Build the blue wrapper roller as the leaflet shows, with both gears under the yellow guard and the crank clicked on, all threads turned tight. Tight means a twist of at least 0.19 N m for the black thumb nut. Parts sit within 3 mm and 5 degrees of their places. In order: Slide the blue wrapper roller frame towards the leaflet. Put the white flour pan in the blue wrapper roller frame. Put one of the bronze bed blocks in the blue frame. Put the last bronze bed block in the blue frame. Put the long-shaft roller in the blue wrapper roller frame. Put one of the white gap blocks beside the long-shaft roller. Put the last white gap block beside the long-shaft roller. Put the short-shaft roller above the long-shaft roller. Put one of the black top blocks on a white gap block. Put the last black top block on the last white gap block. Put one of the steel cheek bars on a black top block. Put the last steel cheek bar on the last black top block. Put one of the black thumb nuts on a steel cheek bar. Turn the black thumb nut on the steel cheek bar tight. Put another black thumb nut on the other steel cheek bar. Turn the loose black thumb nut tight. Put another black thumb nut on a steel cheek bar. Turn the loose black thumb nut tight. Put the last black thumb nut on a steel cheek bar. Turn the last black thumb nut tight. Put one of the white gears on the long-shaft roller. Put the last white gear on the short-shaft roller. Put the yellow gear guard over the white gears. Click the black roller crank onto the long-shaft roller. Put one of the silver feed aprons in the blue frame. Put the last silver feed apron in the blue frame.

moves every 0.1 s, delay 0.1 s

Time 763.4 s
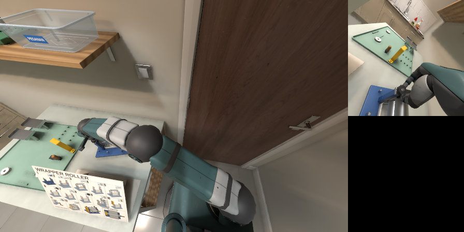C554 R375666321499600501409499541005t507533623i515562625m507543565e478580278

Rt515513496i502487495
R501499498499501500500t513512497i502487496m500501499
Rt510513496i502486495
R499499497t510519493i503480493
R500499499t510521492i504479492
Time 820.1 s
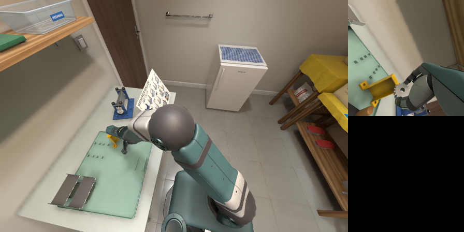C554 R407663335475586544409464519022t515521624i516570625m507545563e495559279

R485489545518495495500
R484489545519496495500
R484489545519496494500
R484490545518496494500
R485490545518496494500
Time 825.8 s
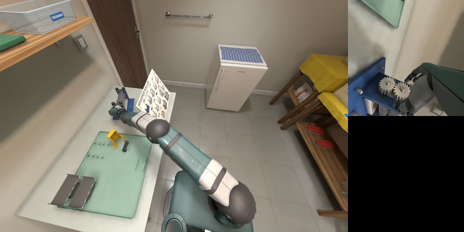C554 R387676391483543589401492485037t515511624i516582626m507544568e482606302

Rm500499504
Rm500500503
hold
hold
R502497487500499500500t500494500i500507500
R503494473499498500500
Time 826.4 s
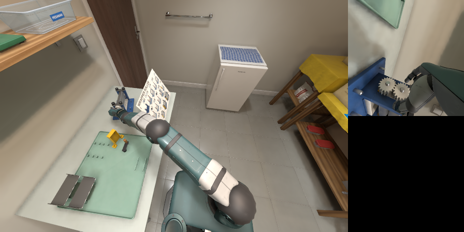C554 R387676391483543589401492485037t515511624i515582626m507544574e482606302

R498483466495497500500
R490475464492498499500t500497500
R483474459489497498500
R480479453487497497500
R479481450486497497500
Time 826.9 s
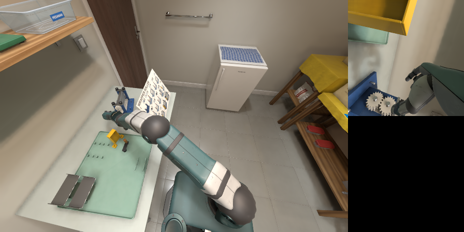C554 R384667374480552583402492481047t515504624i515589626m507544574e482590294

R479481450486497497500
R479482450487497496500
R478482449487498495500
R477482449487498495500
R477481450488498495500
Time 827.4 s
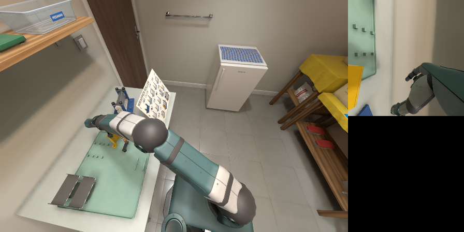C554 R373659348480571568403493478048t515504624i515589626m507544574e480580284

R477482449488498494500
R478482450488499494500
R481485456490499495500
R484488465493499496500
R491494479496500497500
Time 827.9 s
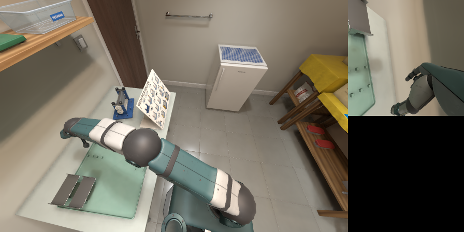C554 R363650322487585551403499477048t515504624i515589626m507544574e476579275

R497497491498500499500
R500499498
hold
R499500499
B503500500
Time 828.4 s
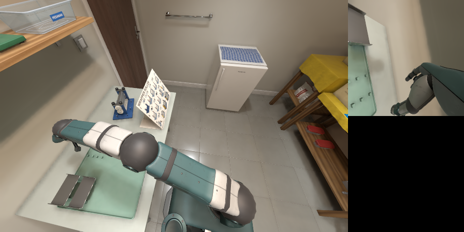C554 R360649317488587548403500477048t515504624i515589626m507544574e475581273

B508500500
B515500500
B521500500
B527500499
B533500499
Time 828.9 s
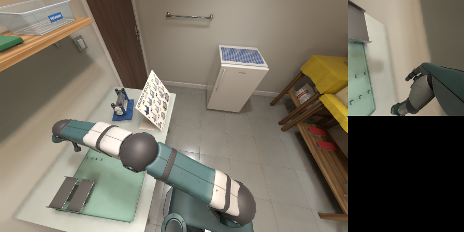C554 R360649317488587548403500477048t515504624i515589626m507544574e475581273

B539500500
B544500501
B549500501
B554500502
B559500503
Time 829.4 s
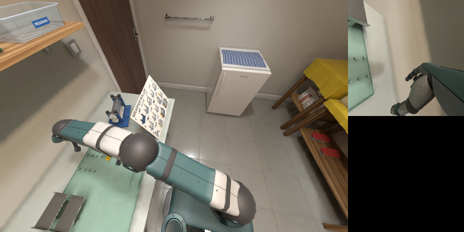C554 R360649317488587548403500477048t515504624i515589626m507544574e475581273

B563500503
B566500503
B569500504
B571500504
B573500504
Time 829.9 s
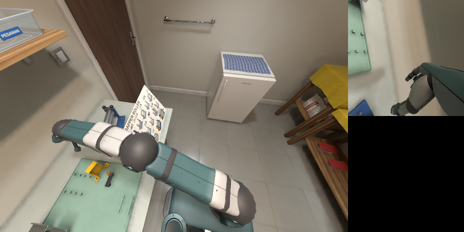C554 R360649317488587548403500477048t515504624i515589626m507544574e475581273

B575500504
B577500505
B578500505
B577500505
B576500504
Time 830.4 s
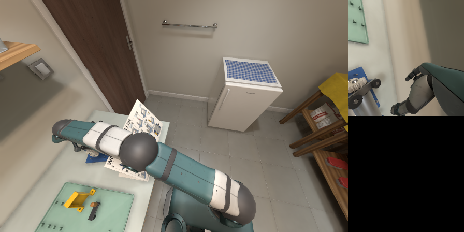C554 R360649317488587548403500477048t515504624i515589626m507544574e475581273

B576500504
B575500504
B572501504
B569501504
B566500503
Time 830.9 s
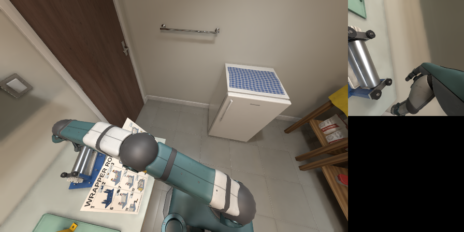C554 R360649317488587548403500477048t515504624i515589626m507544574e475581272

B563500501
B560500503
B555500503
B550500503
B545500503
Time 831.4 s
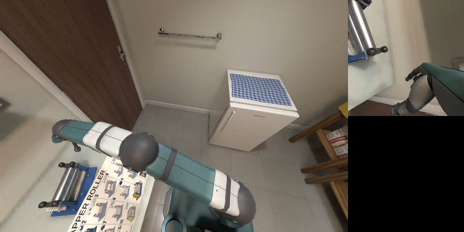C554 R360649317488587548403500477048t515504624i515589626m507544574e475581272

B540500503
B534500502
B528500501
B522500501
B516500501
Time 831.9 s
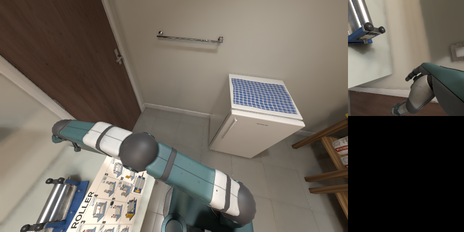C554 R360649317488587548403500477048t515504624i515589626m507544574e475581272

B510500501
hold
B501500507
B500500517
B500500530
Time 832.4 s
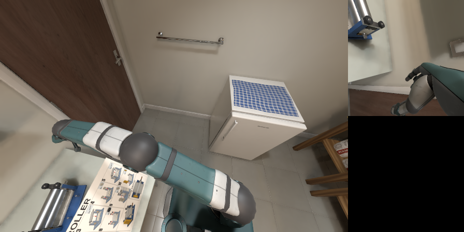C554 R360649317488587548403500477048t515504624i515589626m507544574e475581273

R500500499 B500500541
R500500498 B500500551
B500500560
R500499499 B500500567
B500500573
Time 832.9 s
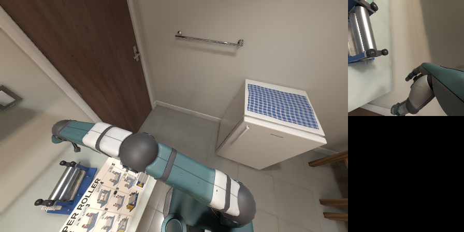C554 R360649316488587548403500476048t515504624i515589626m507544574e475581272

B500500578
B500500581
R500500499 B500500583
B500500581
B500500579
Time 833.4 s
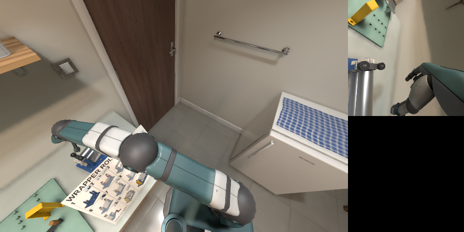C554 R360649316488587548403500476048t515504624i515589626m507544574e475581272

B500500575
B500500569
B500500562
R501500501 B500500552
B500500542
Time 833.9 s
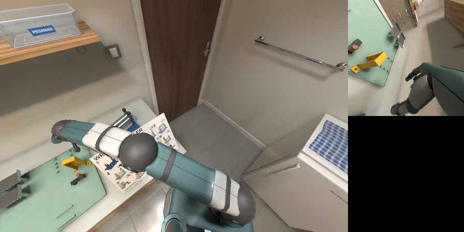C554 R360649316488587548403500476048t515504624i515589626m507544574e475581273

B500500531
B500500520
R501499501
hold
hold
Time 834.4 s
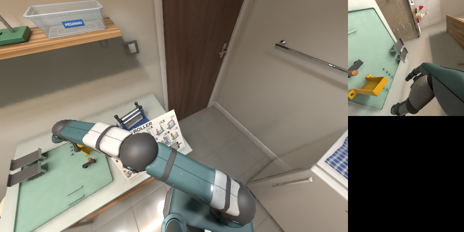C554 R360649317488587548403500476048t515504624i515589626m507544574e475581273

R500500500
hold
hold
R498517498
R496535495500499500500
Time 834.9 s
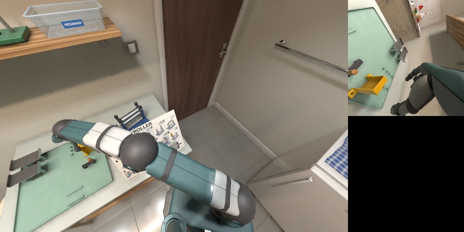C554 R360649317488587548403500477048t515504624i515589626m507544574e475581273

R495544494501498500500
R495539496
R498524497
hold
R500500499
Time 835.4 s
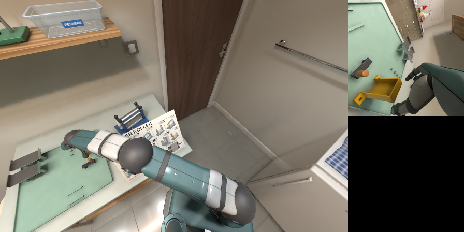C554 R358666315487587548403500475048t515504624i515589626m507544574e471589273

hold
hold
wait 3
R501508499502498501500
R502516499504497501500
R502519499
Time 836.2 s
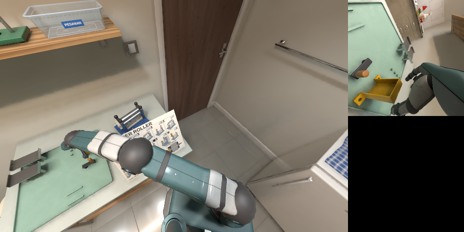C554 R358667315486586549403500474048t515504624i515589626m507544574e471589273

R501515500
R501509500
hold
hold
hold
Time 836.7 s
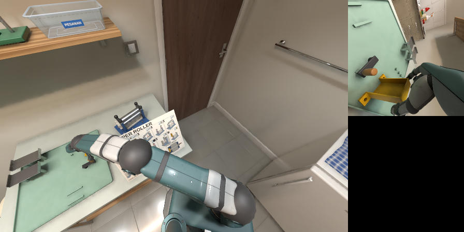C554 R359674314485585551404500472047t515504624i515589626m507544574e470591273

hold
Rt500504500i500496500
hold
Rt500504500i500496500
Rt500504500i500496500
Rt500504500i500501500
hold
Rt500504500
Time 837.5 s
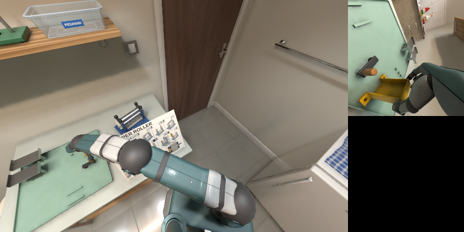C554 R359674314485585551404500472040t515510624i515586626m507544574e470591273

hold
Rt500503500
Rt500503500
Rt500503500
Rt500498500
Rt500502500i500496500
Rt500506499i500492500m500500497
Rt501510499i501489500
Rm500500497
Rt501510499i501489500m500500497
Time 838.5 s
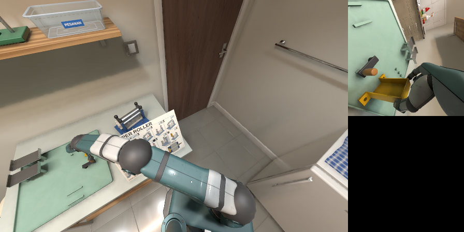C554 R359674314485585551404500472035t515515624i516585626m507544571e470591273

Rm500500497
Rm500500497
R500498500i500490499m500500497
R500484500
R501468500m500500497
R502454498
R504449494500499500500t500511499m500500497
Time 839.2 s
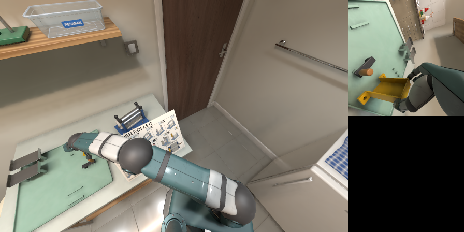C554 R359668314485585551404500472035t516514624i515585625m507544566e471588273

R510455482500498500500
R517468468500496500500
R523485457500495500500
R525498452500494500500
R525505451499494499500
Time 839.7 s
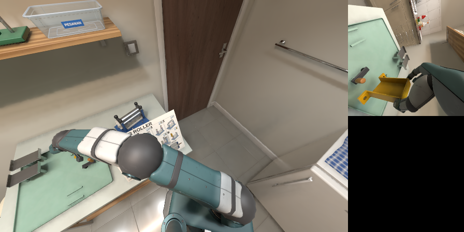C554 R365649303482584550406499467035t515515624i515585625m507544563e479570266

R525507452499494499500
R522511457500494499500
R518516464500495500500
R511520476500497500500
R506521486500498499500
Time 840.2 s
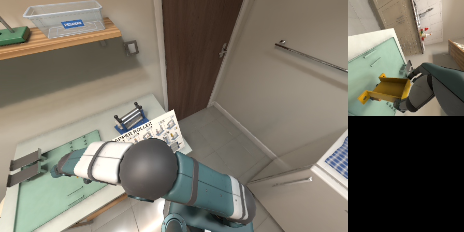C554 R376654280477585548410499457035t515515624i515585625m507544563e486560258

R503519493
R501516496
R501514498
R501513499500500500500
R500513499
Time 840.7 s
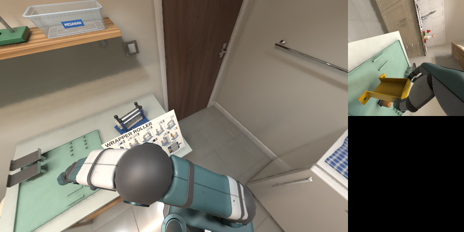C554 R378663276476585547410500455035t515515624i515585625m507544563e484562257

R500513499t499510499m500501499
R500513500
R500513500
R500513500
R500512500
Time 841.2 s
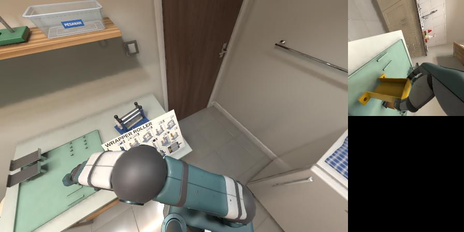C554 R378670276476585547410500455035t514515624i515585625m507545562e481566257

R500507500
hold
hold
hold
hold
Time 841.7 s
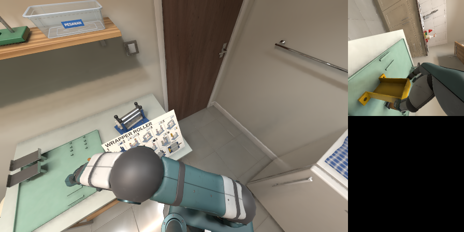C554 R378674276476585547410500455035t514515624i515585625m507545562e479568257

R501501500504496503500t501509499i501491500
R502502500509493505500t500507499i500492500
R502502499511491506500i500493500
R502501499510492505500t500506499i500493500m500500501
R502501500506496503500i500494500
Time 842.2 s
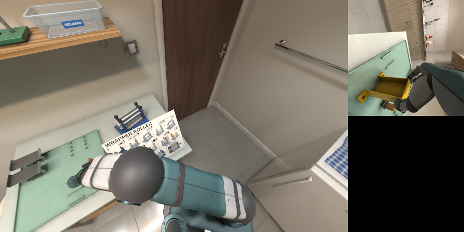C554 R378674276466577554415500447035t514514624i515585625m507545562e479568257

R501500500i501494500m500500502
Rt501505500
R500500500500500500500
Rt500504500i500496500
Rt500502500i500499500
Rt500499500i500501500
Rt500497500i500503500
Rt500495500i500505500
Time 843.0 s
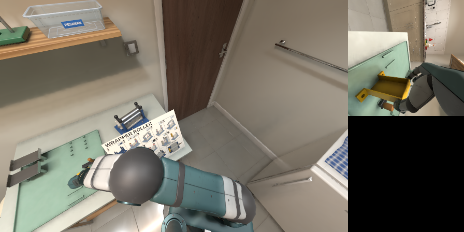C554 R378674276463574556417500445037t515513624i515586625m507545564e479568257

hold
Rt500494500i500501500m500499503
Ri500498500m500499505
Ri500498500m500499507
Rm500500506
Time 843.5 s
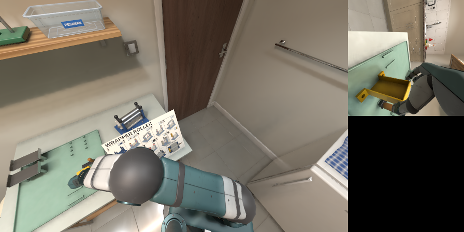C554 R378674276463575556417500445045t515506624i515589625m507544568e479568257

Rm500500505
hold
hold
hold
hold
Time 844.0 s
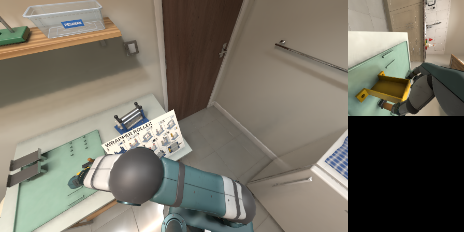C554 R378674276463575556417500445045t515506624i515589625m507544574e479568257

hold
hold
hold
hold
hold
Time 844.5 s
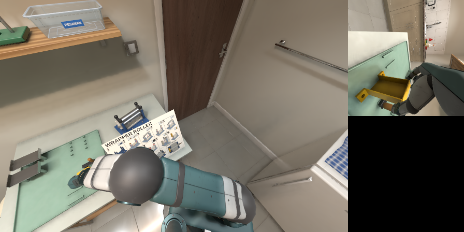C554 R378674276463575556417500445045t515506624i515589625m507544574e479568257

hold
R500482500t501499500i500501500
R500464500
R501449500t500499500
R501444500t500499500
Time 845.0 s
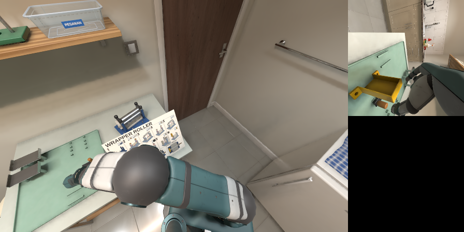C554 R378665276463574556417500445046t515505624i515589625m507544574e483564256

R500440501
R500440502
R504442506498503500500
R509448511495506500500
R515465519491510501500
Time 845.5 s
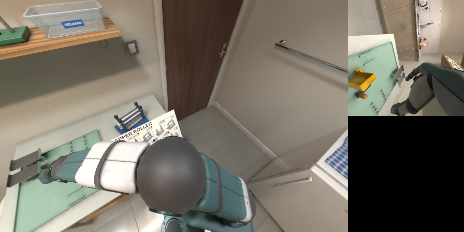C554 R380634278464575555415499447047t515504624i515589625m507544574e496551255

R519483525489514502500
R522496529488516502500
R523501529488516502500
R523502529488516502500
R523502530488516502500
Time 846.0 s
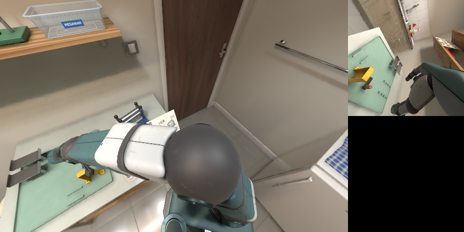C554 R390628290475585546405487471047t515504624i515589625m507544574e506546257

R523503530488516503500
R523503529488516503500
R523503529489516503500
R523502529489516504500
R523502529489517504500
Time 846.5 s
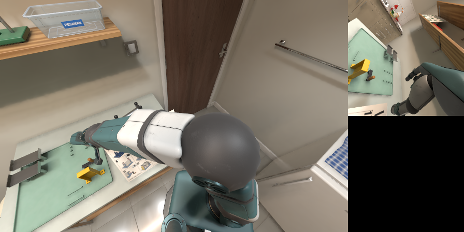C554 R402630304482592534402479504047t515504624i515589625m507544574e511543260

R524502529489516504500
R524503529490516504500
R523503529490516504500
R523503528489517505500
R524503528490517505500
